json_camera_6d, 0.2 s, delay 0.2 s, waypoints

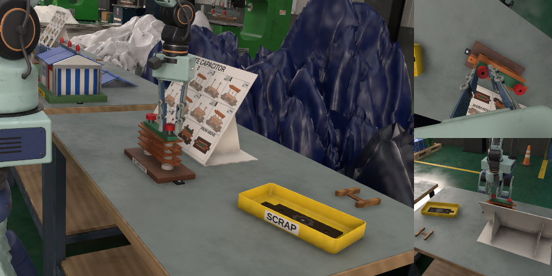R -95 -36 1199, -8 95 30, -96 -16 25, 29. Base. Camera 457, 9 -95 -29
{"arm": {"position": [-0.095, -0.036, 1.199], "rotation": [-0.282, 0.262, -0.923, -0.956, -0.160, 0.246], "gripper": 0.029}, "base": [0.000, 0.000, 0.000]}

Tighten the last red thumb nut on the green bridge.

{"arm": {"position": [-0.096, -0.036, 1.198], "rotation": [-0.919, 0.034, -0.392, -0.383, -0.304, 0.872], "gripper": 0.001}, "base": [0.000, 0.000, -0.001]}
